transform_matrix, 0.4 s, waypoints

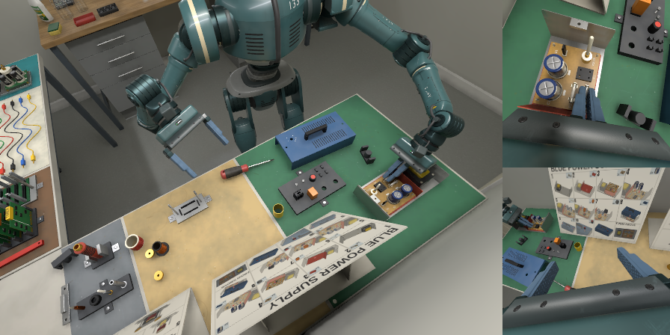R 432 -294 257, 63 43 -64, 57 -82 1, 110. L 561 224 36, 13 -55 -83, -97 -23 -1, 5. Base. Camera 800 -251 747, -52 8 -85, 31 95 -9
right matrix: 0.523 0.572 0.632 0.432 0.375 -0.820 0.433 -0.294 0.766 0.011 -0.643 0.257; gripper: 0.110
left matrix: 0.186 -0.973 0.134 0.561 -0.805 -0.229 -0.548 0.224 0.564 -0.006 -0.826 0.036; gripper: 0.005
base: 0.000 0.000 0.000

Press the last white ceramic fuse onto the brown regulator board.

right matrix: 0.522 0.572 0.632 0.432 0.375 -0.820 0.433 -0.294 0.766 0.011 -0.643 0.257
left matrix: 0.186 -0.973 0.134 0.561 -0.805 -0.229 -0.547 0.224 0.563 -0.006 -0.826 0.037; gripper: 0.020
